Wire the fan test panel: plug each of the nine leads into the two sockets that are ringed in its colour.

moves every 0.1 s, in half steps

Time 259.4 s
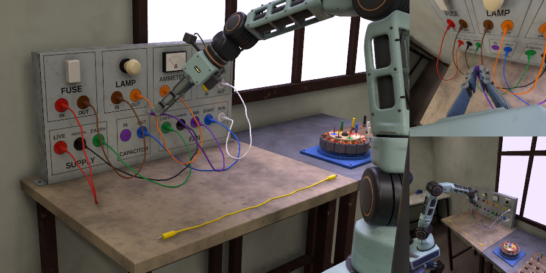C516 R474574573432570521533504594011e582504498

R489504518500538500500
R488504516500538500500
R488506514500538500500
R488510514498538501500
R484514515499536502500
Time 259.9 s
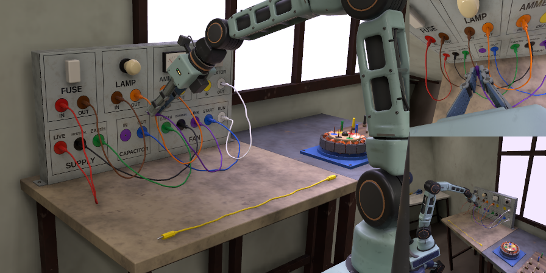C516 R471576578443570543563504577011e575503492

R479520521499534502500
R468540533500524500500
R457558544500514500500
R453570552
R453568550
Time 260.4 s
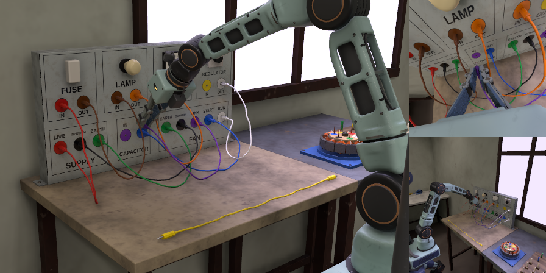C516 R461588588452571552577505564011e560509499

R462556541
R473540529
R486522517
R492512509
hold
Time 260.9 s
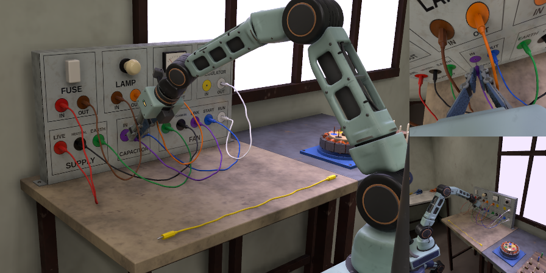C516 R455598595452570552576505564011e552515507

hold
R500500500
hold
hold
hold
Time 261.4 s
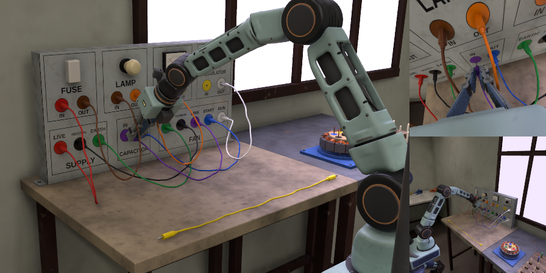C516 R454598595452570552576505564011e552515507

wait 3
R497500503500502500500
R495498506
R494500506
R494500508
R492500509
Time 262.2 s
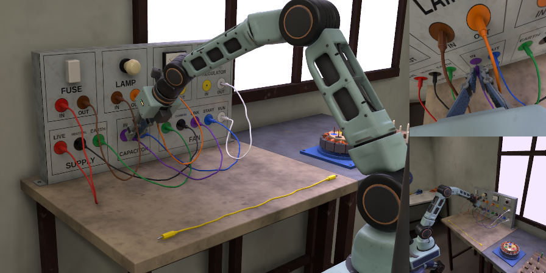C516 R453598596452570553577505564011e551516508

R492498509
R494498508
R492500509
R491500511
R489500512
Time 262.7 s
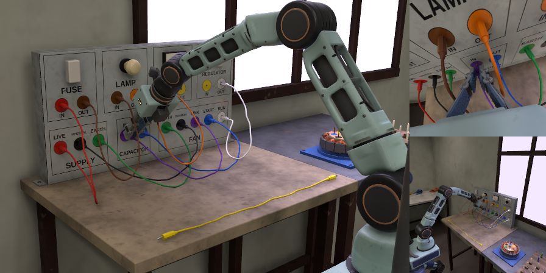C516 R452598598452571552577505563011e549518509

R491500511
R488500514
R486500517
R484500517503500503500
R484500517
